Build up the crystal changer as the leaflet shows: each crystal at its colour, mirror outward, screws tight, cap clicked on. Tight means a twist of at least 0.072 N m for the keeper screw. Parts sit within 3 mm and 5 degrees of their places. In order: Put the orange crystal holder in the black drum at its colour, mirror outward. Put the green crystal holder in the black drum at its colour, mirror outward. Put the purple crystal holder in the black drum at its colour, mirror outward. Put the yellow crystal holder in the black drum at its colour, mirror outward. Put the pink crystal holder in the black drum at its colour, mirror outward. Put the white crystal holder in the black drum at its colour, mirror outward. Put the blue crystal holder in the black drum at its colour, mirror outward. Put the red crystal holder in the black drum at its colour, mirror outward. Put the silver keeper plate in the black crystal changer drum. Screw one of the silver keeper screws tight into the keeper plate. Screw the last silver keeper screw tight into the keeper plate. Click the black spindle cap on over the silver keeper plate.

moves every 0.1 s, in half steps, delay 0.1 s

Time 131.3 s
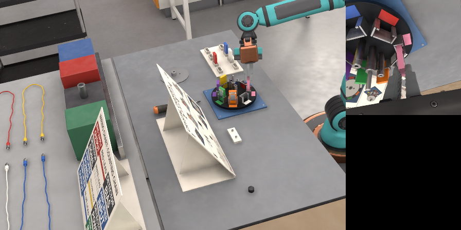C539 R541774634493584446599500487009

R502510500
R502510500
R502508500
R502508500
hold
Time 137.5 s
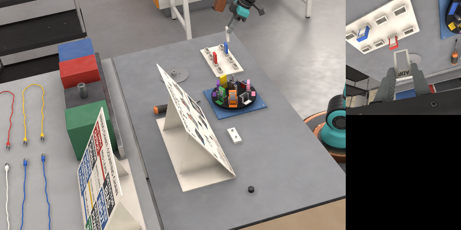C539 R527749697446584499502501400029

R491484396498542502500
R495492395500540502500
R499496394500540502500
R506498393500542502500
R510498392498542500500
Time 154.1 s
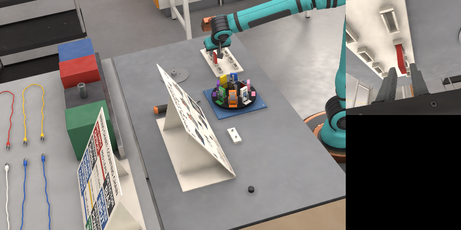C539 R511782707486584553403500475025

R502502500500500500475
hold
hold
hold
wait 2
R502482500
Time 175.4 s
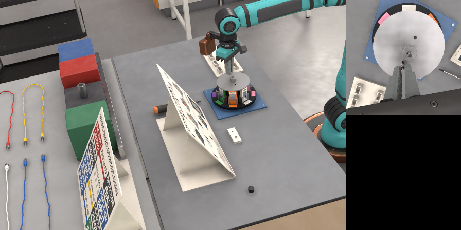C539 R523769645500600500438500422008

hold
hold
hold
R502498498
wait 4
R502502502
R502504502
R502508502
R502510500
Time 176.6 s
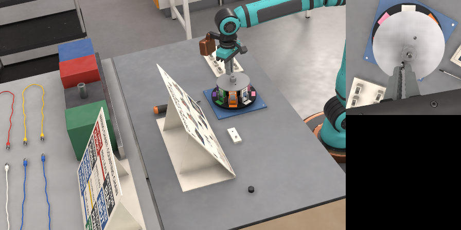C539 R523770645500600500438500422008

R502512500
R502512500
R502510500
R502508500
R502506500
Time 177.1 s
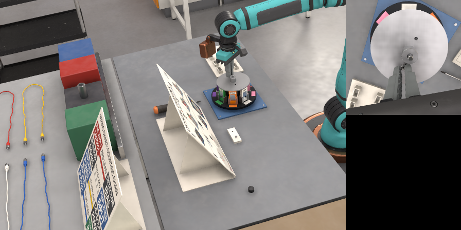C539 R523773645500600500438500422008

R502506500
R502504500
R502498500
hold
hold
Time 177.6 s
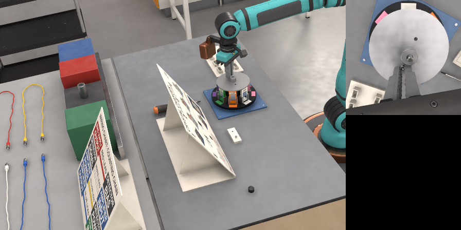C539 R523773645500600500438500422008

hold
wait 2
R504498503500538500500
R505498503500578500500
R507498504500600500500
R507498504500592500514
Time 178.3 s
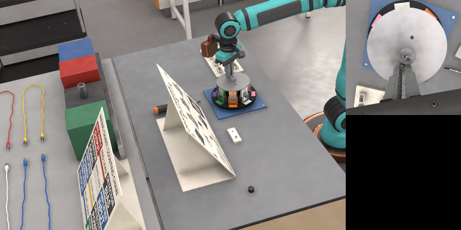C539 R524773645500600500423500436008

R506498501500560500503
hold
R496500501
R488500500
R490500490
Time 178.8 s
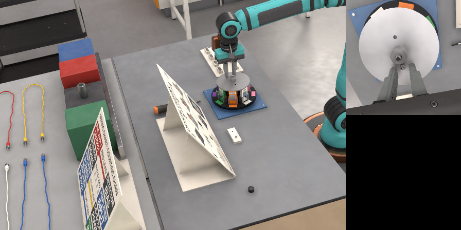C539 R524773646500600500403500475022

R497500477
R507500475
R518500481
R522498502
R520498522
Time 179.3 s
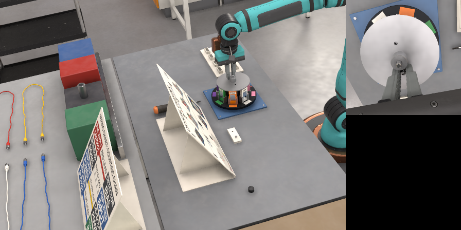C539 R525774643501600500403501474011

R508498532
R495498534
R485496522
R481496502
R488498481
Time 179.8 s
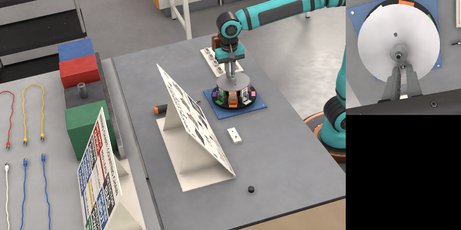C539 R524774647499600499403499474011

R499500467
R513500466
R522500474
R522500500
R520498522
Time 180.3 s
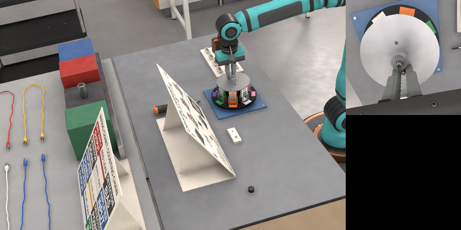C539 R525774643500600501403501474011

R508498532
R495498536
R485498522
R481498502
R486498479
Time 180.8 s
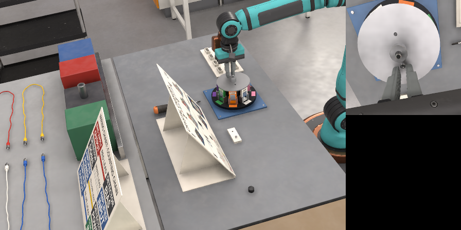C539 R524774647499600499403499474011

R499498467
R513498466
R522498472
R523498499
R520498522
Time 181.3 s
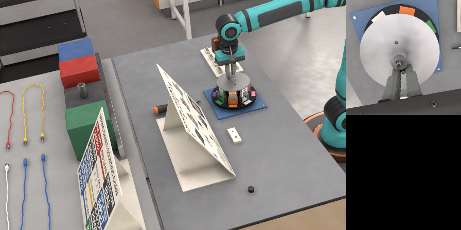C539 R525774643500600501403501474011

R508498530
R495498536
R485498522
R481498502
R486498479
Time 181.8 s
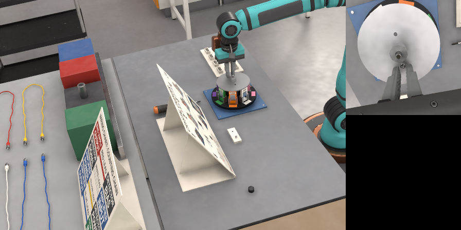C539 R524774647499600499403499474011

R499500467
R513500466
R522500474
R522498500
R520498522
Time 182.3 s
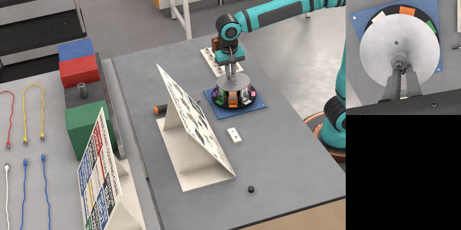C539 R525774643500600501403501474011

R508498532
R495498536
R485498523
R481498502
R486498479
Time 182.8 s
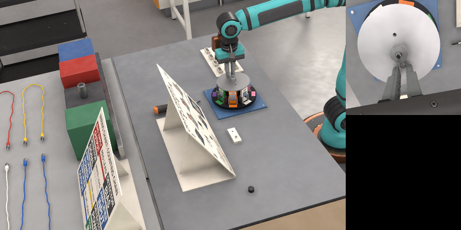C539 R524774647499600499403499474011

R499500467
R513500464
R525500468
R523500497498502502500
R520498522
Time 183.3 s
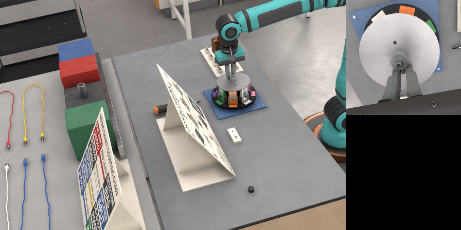C539 R525774643500600501403501474011

R508498530
R497498536
R485500523
R481500504
R486500479
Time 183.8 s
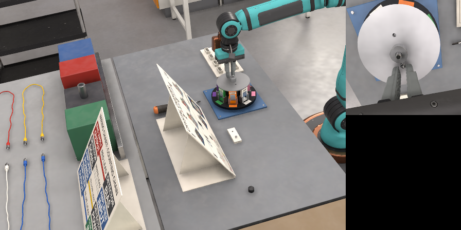C539 R524774647499600499403499475011

R499498467
R513500466
R524500470
R524500495
R521500519
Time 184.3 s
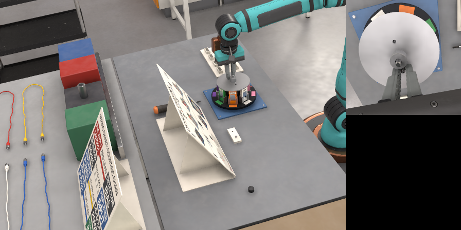C539 R525774643500600501403501474011

R508500532
R496498538
R485500525
R481500502
R486500479
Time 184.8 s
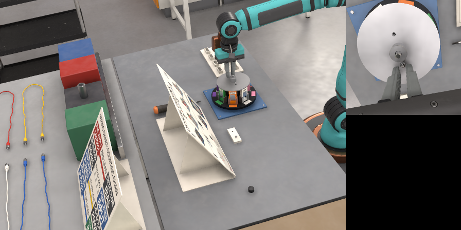C539 R524774647499600499403499475011

R498500469
R510498471
R517500477
R517500479
hold
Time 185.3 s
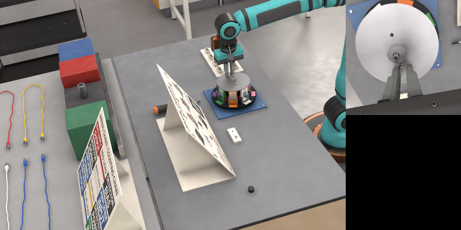C539 R524774645500600502403501474011

hold
hold
R513498509
R519498518
R511498527
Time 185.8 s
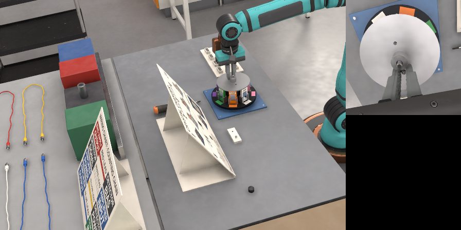C539 R525774644500600500403500475011

R498498532
R487498524
R481498502
R486500479
R499500467
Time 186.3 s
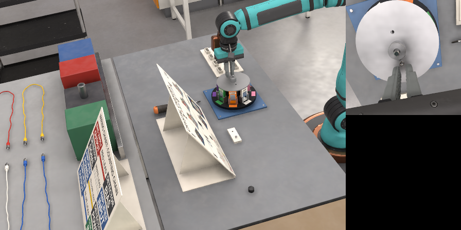C539 R523774647499600499403499475011

R513500466
R525500468
R528500483
R521498517
R508498532
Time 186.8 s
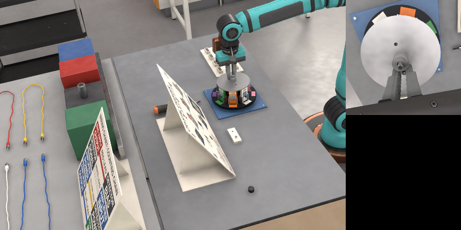C539 R525774643500600501403500474012

R497498536
R485498525
R481498504
R485500483
R498500469
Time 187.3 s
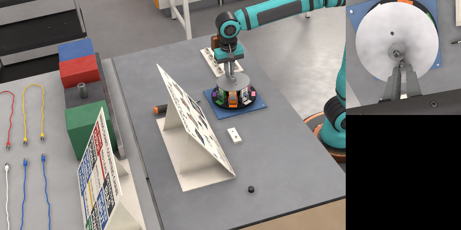C539 R523774647499600499403499475012

R513500466
R525500468
R525500487
R520498520
R508498532
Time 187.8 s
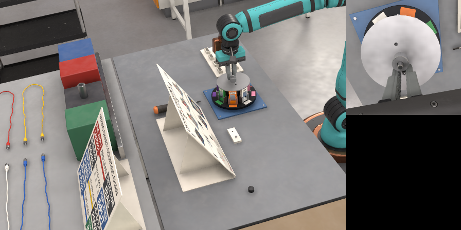C539 R525774643500600501403500474012

R494498538
R485498525
R480498506
R486500481
R498500469
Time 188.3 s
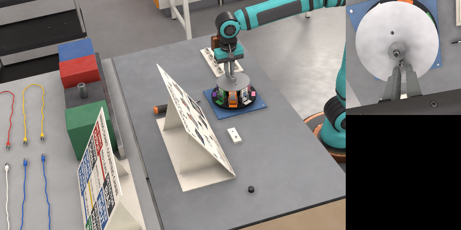C539 R523774647500600500403499475011

R513500466
R524500470
R525500489
R521498519
R508498532
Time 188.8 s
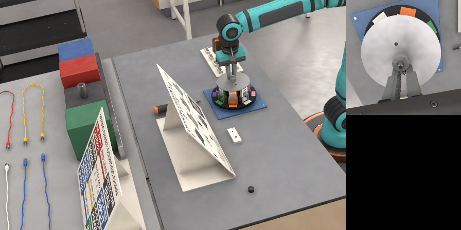C539 R525774643500600501403500474012

R496498538
R485498525
R480500506
R487500483
R498498469
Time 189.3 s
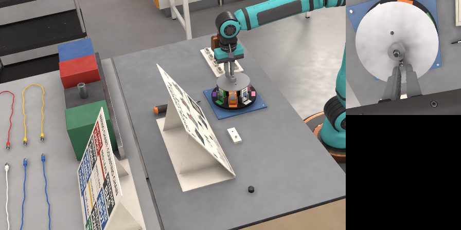C539 R523774647499600499403499475011

R513498466
R525498468
R530500482
R522500513496498501500
R503498523496490499500
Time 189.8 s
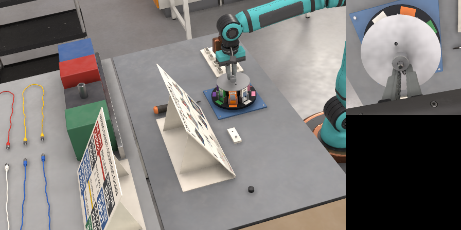C539 R525774643500600501403500474013

R491498523500474498500
R491498514502444498500
R495498505502418498500
R499498496500414500500
R501498496500426500489
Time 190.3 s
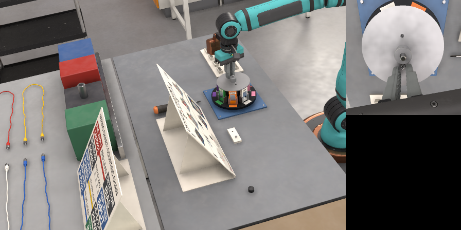C539 R524774646499600500415499447011

R502498498500454500500
hold
hold
hold
hold
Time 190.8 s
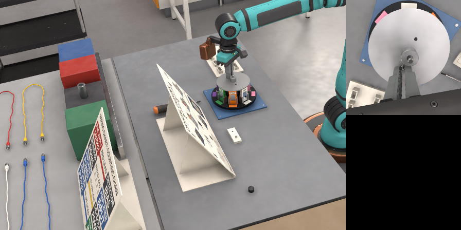C539 R523774645500600500439499421008

R504498503500510500500
R504498503500520500500
R505498503500528500500
R502498500500498500500
hold
hold
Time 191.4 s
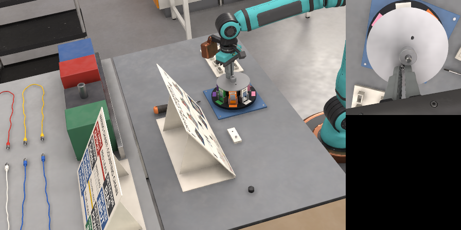C539 R524774645499600500431499427008

hold
hold
R504496501500532500500
R506494501500566498500
R506494501500590498500
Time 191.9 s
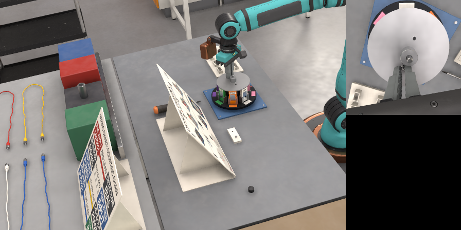C539 R523774645500600500432499426008

R506494501500594500500
R506494501500592500500
R506494501500592500500
R506494501500592498500
R506494501500590500500
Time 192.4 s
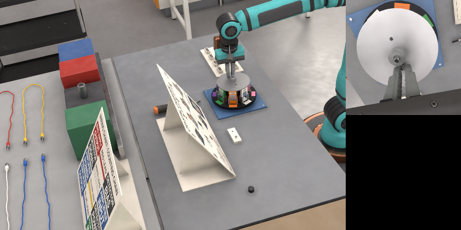C539 R524774645500600500401500490008

R504496499500570500500
R504496499500546500514
R502496500500522498506
hold
hold
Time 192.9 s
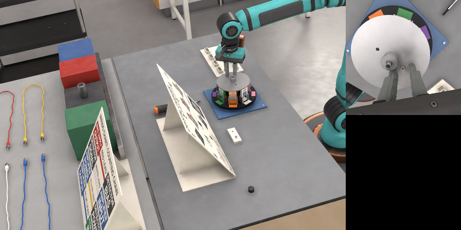C539 R525774645500600500408500538020

hold
hold
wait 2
R502480500
R502462498
R503446495
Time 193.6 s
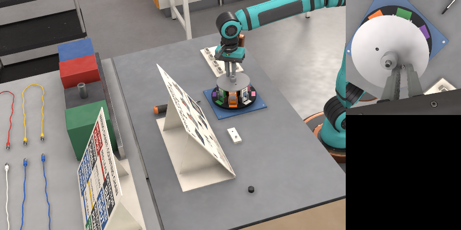C539 R525772645500600500408500539014

R501444484500496500500
R499454455500484500500
R497466424500468500508
R499480406500444500500
R499488404498424500500
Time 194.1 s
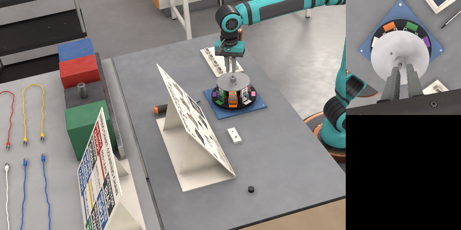C539 R524762636500600501404500526022

R499494414498410500500
R498496422498406500500
R500496429498404500500
R500498431498404502500
R499498433498404502500
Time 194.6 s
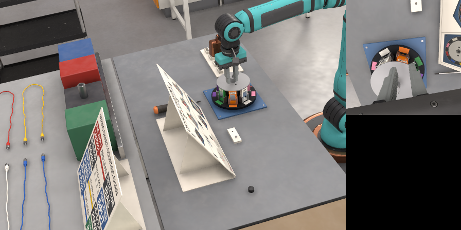C539 R524761617501600500410501457022

R499498433498406500500
R499498433500406500500
R499498433500406500500
R498498432498406502500
R499498433498406500500
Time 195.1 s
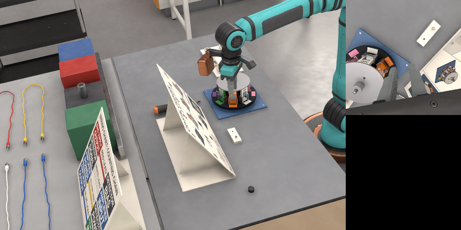C539 R523761601500600501464501407022

R499498433498406500500
R499500433498406500500
R499508434498404500500
R498518438498404500500
R499534443500406500500
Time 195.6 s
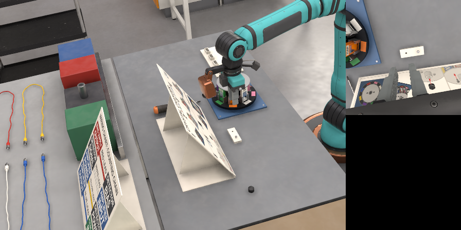C539 R522762585500600500539500408022

R500546449498408500500
R501566457498412500500
R501584467498420500500
R501592476498442500500
R503588486498464502500
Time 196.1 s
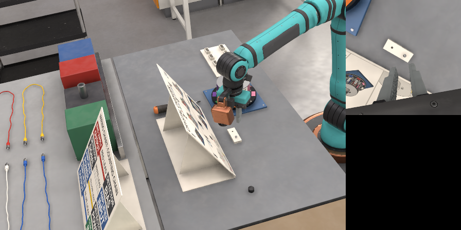C539 R522777575500600500589500454022

R501570494
R502548500
R502522502500500500500
R502508502
hold
